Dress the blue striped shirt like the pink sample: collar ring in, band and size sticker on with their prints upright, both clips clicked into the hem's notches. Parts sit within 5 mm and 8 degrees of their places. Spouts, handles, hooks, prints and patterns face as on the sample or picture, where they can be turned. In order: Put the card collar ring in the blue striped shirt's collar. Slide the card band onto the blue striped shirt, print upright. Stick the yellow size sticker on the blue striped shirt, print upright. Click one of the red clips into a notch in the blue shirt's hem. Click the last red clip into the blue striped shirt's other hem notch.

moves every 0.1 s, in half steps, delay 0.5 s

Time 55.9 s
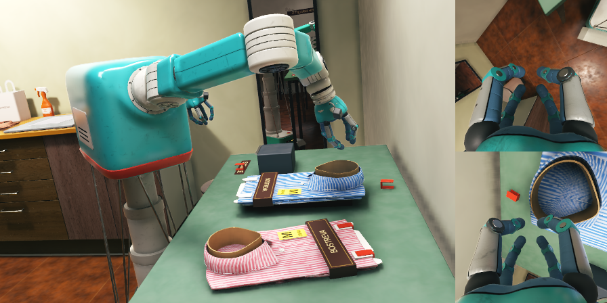C515 R569575517533594505430521568029t500479623i521500623m500521623r479500623e520505451 L466576659532593517500518402028t500521623i521500623m500479623r479500623e395544695

R525550502497488512500
R515530500499494507500
R508512499
hold
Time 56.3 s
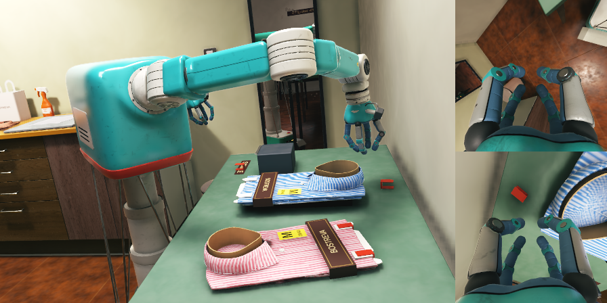C515 R584583521509600502413507549030t500479623i522500623m500522623r479500623e531512466 L466577659532593517500518402028t500521623i521500623m500479623r479500623e395544695

hold
hold
Rt500508500
Rt500513498
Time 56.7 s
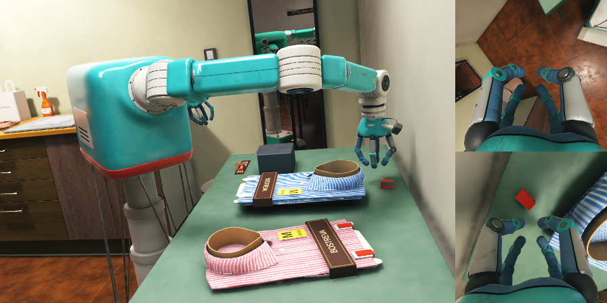C515 R589593522499600500409499542030t500479623i522500623m500522623r479500623e536521477 L466577659532593517500518402028t500521623i521500623m500479623r479500623e395544695

R497498499500498500500t500519491
Rt500523484
Rt500521482
Rt500517485
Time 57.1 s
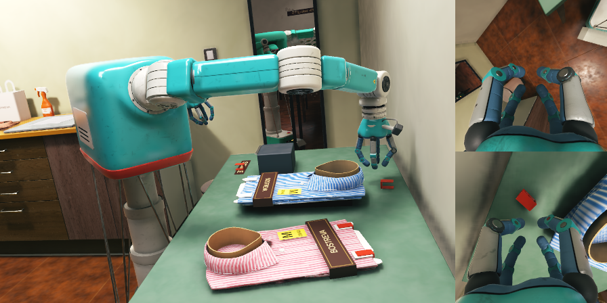C515 R589594522500600500409500542030t500479623i522500623m500522623r479500623e536521477 L466577659532593517500518402028t500521623i521500623m500479623r479500623e395544695

Rt500513487
Rt500511488
Rt500510485
Rt500506488
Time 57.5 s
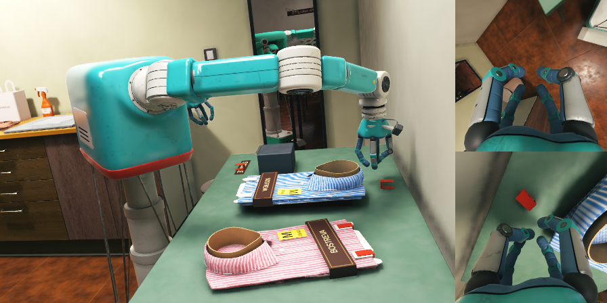C515 R589594522500600500409500541007t500502612i522500623m500522623r479500623e536521477 L466577659532593517500518402028t500521623i521500623m500479623r479500623e395544695

Rt500503493
Rt500500496
R499498498t500500497
R504506489t500500497
